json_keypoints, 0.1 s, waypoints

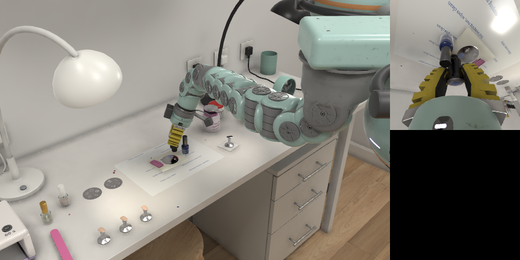R 608 -393 65, 35 1 -94, -3 100 0, 25. Camera 465 683 718, 6 -86 -50, -100 -6 -2
{"arm": {"points": [565.8, -393.9, 177.5, 608.7, -415.4, 65.3, 607.3, -370.7, 65.1]}}

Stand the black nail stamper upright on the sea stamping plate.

{"arm": {"points": [574.3, -369.8, 187.7, 616.6, -379.8, 75.3, 615.9, -358.0, 75.2]}}
